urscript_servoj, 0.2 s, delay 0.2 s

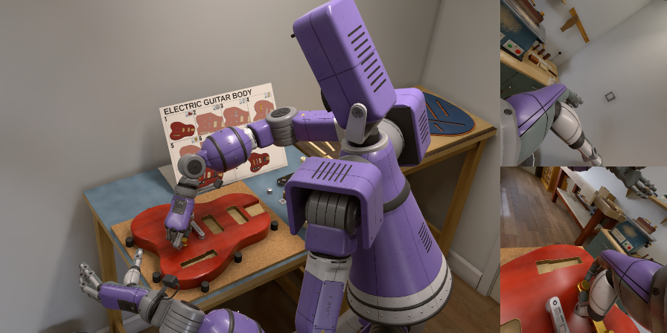R joints 87 11 -91 66 104 -53 -57, 478 93 64, 0 -1 -100, -17 99 -1, 11, tips 17 29 106, 17 66 108, 6 43 73, -10 40 65. L joints 6 26 48 115 83 -51 55, 430 431 310, 72 -70 0, -69 -71 12, 96, tips 15 12 123, 21 -106 124, 4 -106 125, -13 -107 122. Torso joints 490. Base. Camera -185 1080 1181, 35 -74 -58, -89 -46 5
servoj([1.5264, 0.1925, -1.5941, 1.1449, 1.8183, -0.9204, -0.9871]) # right
rq_move(227) # right
set_thumb([0.017, 0.029, 0.106]) # right
set_index([0.017, 0.066, 0.108]) # right
set_middle([0.006, 0.043, 0.073]) # right
set_ring([-0.010, 0.040, 0.065]) # right
servoj([0.0982, 0.4584, 0.8456, 2.0081, 1.4502, -0.8840, 0.9516]) # left
rq_move(0) # left
set_thumb([0.015, 0.012, 0.123]) # left
set_index([0.021, -0.106, 0.124]) # left
set_middle([0.004, -0.106, 0.125]) # left
set_ring([-0.013, -0.107, 0.122]) # left
set_torso([0.490])
set_base([0.000, 0.000, 0.0000])

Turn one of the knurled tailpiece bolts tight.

servoj([1.5146, -0.0053, -1.5076, 0.7709, 1.9205, -1.2823, -1.5515]) # right
rq_move(226) # right
set_index([0.017, 0.065, 0.108]) # right
set_middle([0.006, 0.043, 0.074]) # right
servoj([0.0973, 0.4565, 0.8441, 2.0070, 1.4501, -0.8835, 0.9493]) # left
set_base([0.000, 0.000, 0.0001])
